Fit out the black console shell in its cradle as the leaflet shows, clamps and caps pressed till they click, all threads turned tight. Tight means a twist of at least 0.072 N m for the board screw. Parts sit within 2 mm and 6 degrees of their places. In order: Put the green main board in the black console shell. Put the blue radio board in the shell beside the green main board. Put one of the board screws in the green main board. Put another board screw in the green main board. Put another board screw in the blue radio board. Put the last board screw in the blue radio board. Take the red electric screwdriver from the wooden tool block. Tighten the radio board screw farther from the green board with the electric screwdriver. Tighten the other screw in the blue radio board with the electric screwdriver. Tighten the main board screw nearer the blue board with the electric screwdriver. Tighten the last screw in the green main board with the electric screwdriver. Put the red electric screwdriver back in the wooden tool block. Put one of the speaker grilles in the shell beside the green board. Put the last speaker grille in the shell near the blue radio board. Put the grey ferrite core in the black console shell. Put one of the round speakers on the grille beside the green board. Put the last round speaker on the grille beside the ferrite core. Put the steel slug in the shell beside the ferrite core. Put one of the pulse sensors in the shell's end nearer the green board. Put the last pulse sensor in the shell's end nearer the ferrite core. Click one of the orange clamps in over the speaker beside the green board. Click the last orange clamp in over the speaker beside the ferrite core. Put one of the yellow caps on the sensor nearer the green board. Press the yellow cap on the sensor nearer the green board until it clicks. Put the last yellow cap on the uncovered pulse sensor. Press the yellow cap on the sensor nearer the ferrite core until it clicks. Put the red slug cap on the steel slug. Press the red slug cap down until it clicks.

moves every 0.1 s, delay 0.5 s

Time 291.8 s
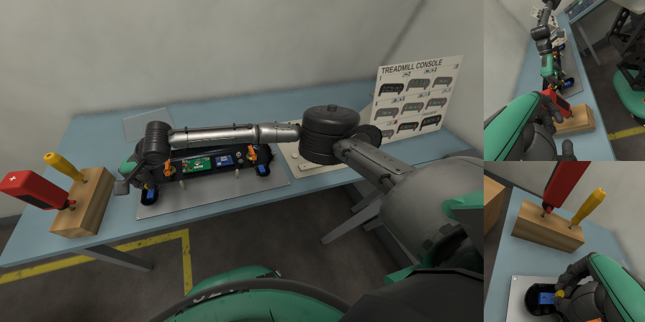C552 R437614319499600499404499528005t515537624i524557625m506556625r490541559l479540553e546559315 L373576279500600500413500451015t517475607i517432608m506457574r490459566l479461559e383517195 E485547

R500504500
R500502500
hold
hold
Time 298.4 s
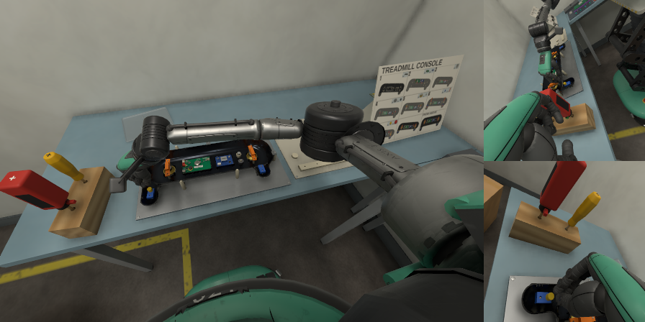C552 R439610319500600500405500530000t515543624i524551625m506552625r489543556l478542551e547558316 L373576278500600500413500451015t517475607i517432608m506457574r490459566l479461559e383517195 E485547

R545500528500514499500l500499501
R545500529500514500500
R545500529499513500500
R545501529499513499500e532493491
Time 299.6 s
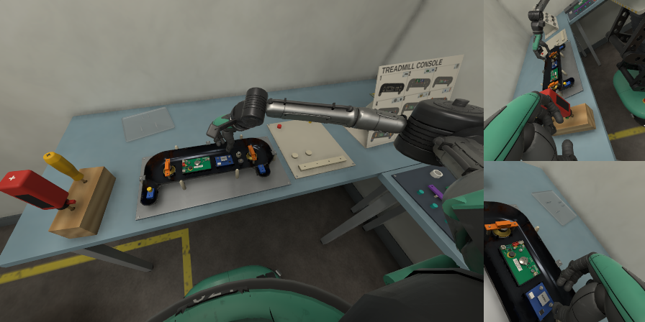C552 R495608354499600500437500578024t515527624i524566625m507566625r490540566l479539560e591552310 L373576278500600500413500451015t517475607i517432608m506457574r490459566l479461559e383517195 E485547

R545500529500514500500
R545500529500514499500
R545500528500514499500
R545500529500514500500
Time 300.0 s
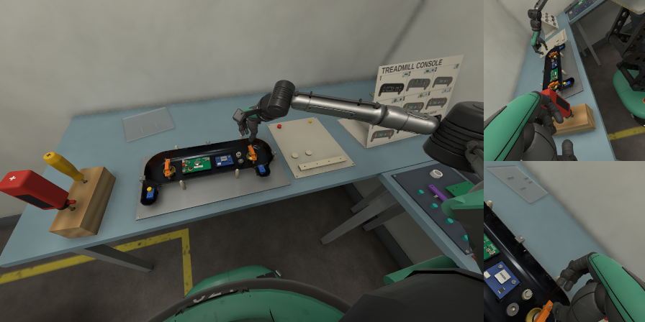C552 R515608366499600500454500589024t515527624i524566625m507566625r490540566l479539560e600550305 L373576278500600500413500451015t517475607i517432608m506457574r490459566l479461559e383517195 E485547

R545500529500513500500
R546500528500513499500
R545500528501514499500e500496501
R545500528501514500500
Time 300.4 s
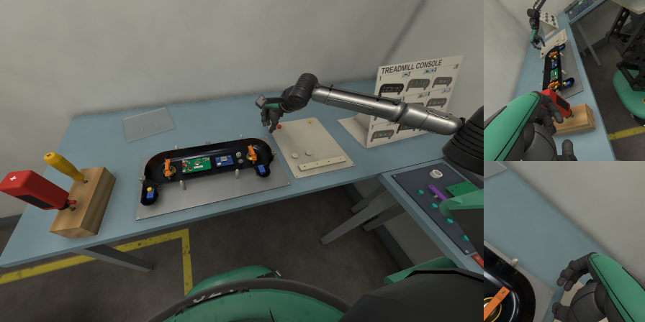C552 R537608381500600500476500597024t515527624i524566625m507566625r490540566l479539560e606548300 L373576279500600500413500451015t517475607i517432608m506457574r490459566l479461559e383517195 E485547

R545499529500514500500
R545500529500513500500
R544500529501513499500
R541508526501513499500
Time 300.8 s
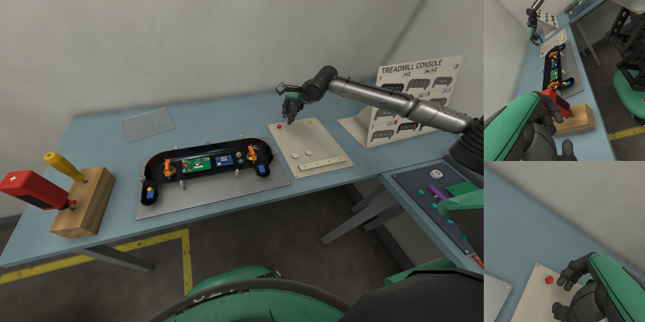C552 R555608391500600499493501600024t515527624i524566625m507566625r490540566l479539560e607548299 L373576279500600500413500451015t517475607i517432608m506457574r490459566l479461559e383517195 E485547

R533521521500510499500
R522529514500507500500
R509529506
R501521501
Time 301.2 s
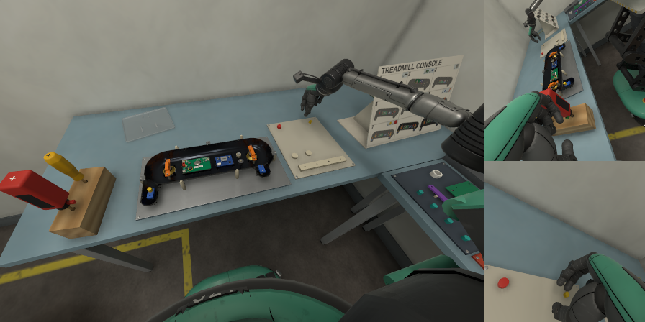C552 R575608404499600499514501599024t515527624i524566625m507566625r490540566l479539560e605547301 L373576279500600500413500451015t517475607i517432608m506457574r490459566l479461559e383517195 E485547

R498509500501500499500
hold
hold
R500500500
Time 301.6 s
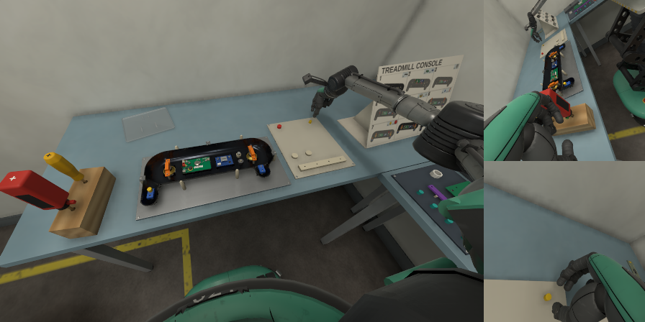C552 R588619412499600499527502596024t515527624i524566625m507566625r490540566l479539560e596552306 L373576278500600500413500451015t517475607i517432608m506457574r490459566l479461559e383517195 E485547

R500504501
R499512501501499499500
R498516501e494503503
R499514501
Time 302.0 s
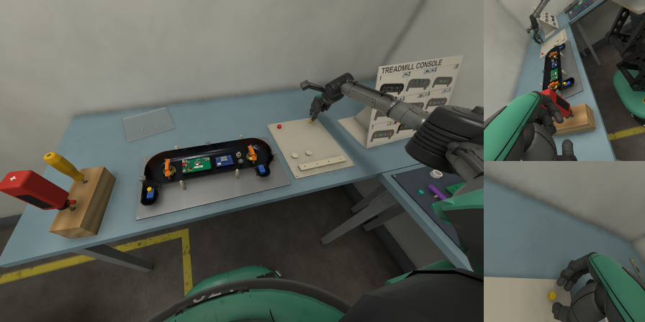C552 R587621412500600499528501596024t515527624i524566625m507566625r490540566l479539560e596553307 L373576279500600500413500451015t517475607i517432608m506457574r490459566l479461559e383517195 E485547

R500508501
hold
hold
hold
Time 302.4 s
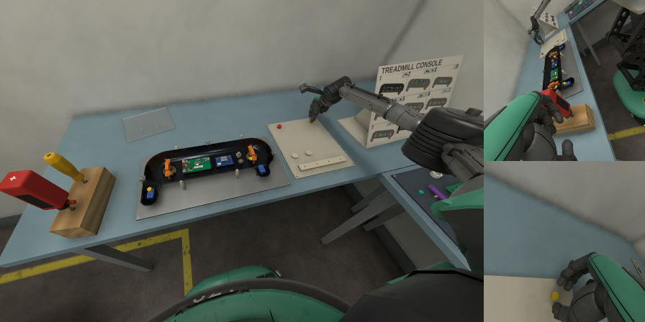C552 R587626412501600500527500596024t515527624i524566625m507566625r490540566l479539560e594554307 L373576279500600500413500451015t517475607i517432608m506457574r490459566l479461559e383517195 E485547

Rt500504500i500496500m500496500
R500500500
Ri500496500m500496500
Rt500503500i500496500m500495500
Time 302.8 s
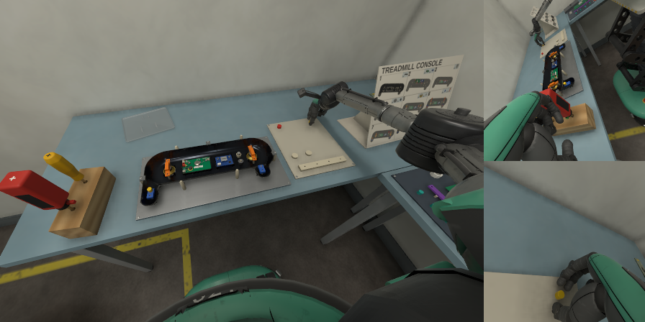C552 R587628412501600500527499596024t515527624i524566625m507566625r490540566l479539560e593555308 L373576279500600500413500451015t517475607i517432608m506457574r490459566l479461559e383517195 E485547

Rt500503500i500496500
Ri500496500m500495500
Rt500503500i500495500m500495500
Rt500503500i500496500m500495500
Rt500503500i500495500m500495500
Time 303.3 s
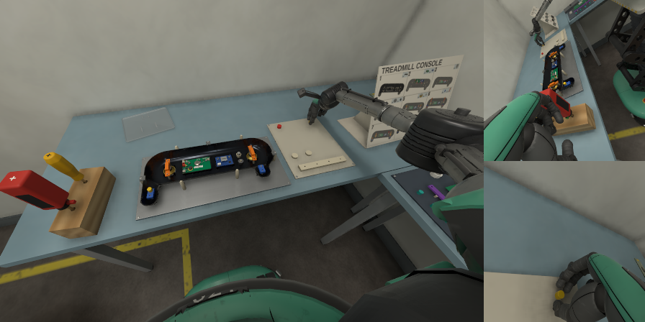C552 R587628412501600500527499596016t515531624i524562625m507562625r490540566l479539560e593555308 L373576278500600500413500451015t517475607i517432608m506457574r490459566l479461559e383517195 E485547

Rt500499500i500498500m500499500
Rt501504499i499498499m499498499r500501499l500500499
Rt501507498m499498498r500500497l500500497
Rt501508498i499498499m500497498
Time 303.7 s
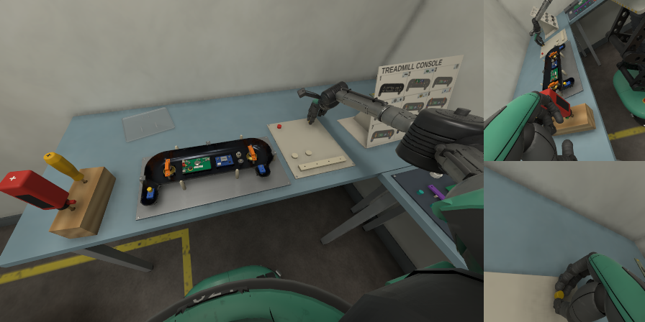C552 R587628412501600500527499596008t515534624i524557625m507556625r490540566l479539560e593555308 L373576278500600500413500451015t517475607i517432608m506457574r490459566l479461559e383517195 E485547

Rt500505499m500498500r500500497l501500497
R500499499r500501498l500501498
R500497500m500498499
R500495500r499501498l500501499
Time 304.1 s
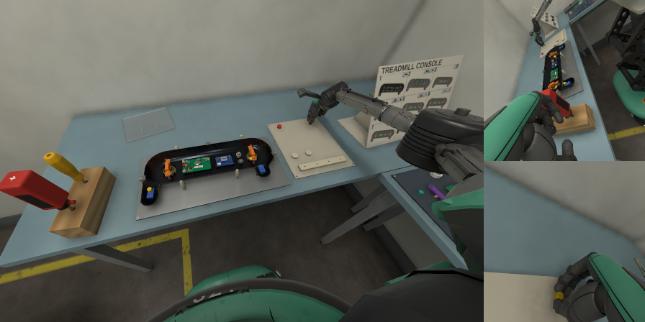C552 R587628412501600500527499596006t515534624i524556625m506555625r490540565l479539559e593555308 L373576278500600500413500451015t517475607i517432608m506457574r490459566l479461559e383517195 E485547

R500493500
R500485500
R500473500
R497464495500498500500
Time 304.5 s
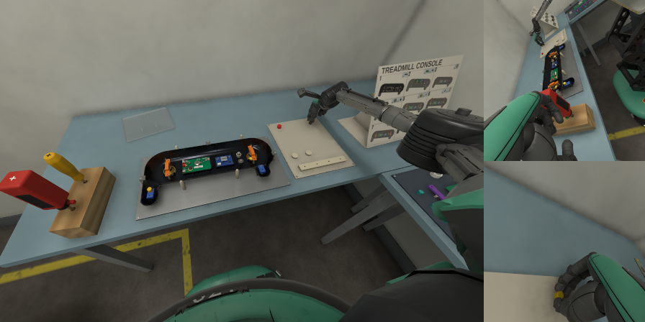C552 R587627412501600500527499596006t515534624i524556625m506555626r491541562l479540556e593555308 L373576278500600500413500451015t517475607i517432608m506457574r490459566l479461559e383517195 E485547

R489460487500494500500
R482468478499489500500
R475483471499485501500
R471495466499482501500t500506498l500500499
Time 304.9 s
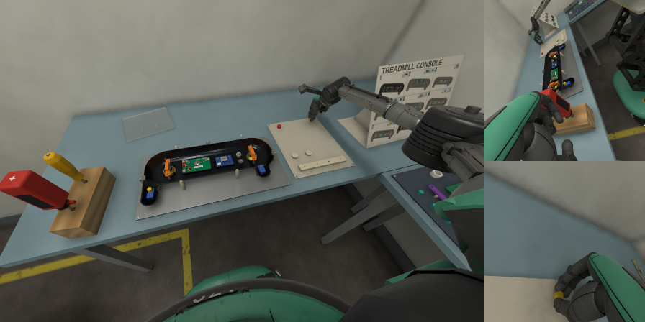C552 R587622412501600500527499596006t515534624i524556625m507555625r490541561l479540555e594554307 L373576278500600500413500451015t517475607i517432608m506457574r490459566l479461559e383517195 E485547

R470499465499482500500i500497499r500501499
R470500465499482500500
R469501465499482501500m500497499r500501499e513493487
R469501466499481501500
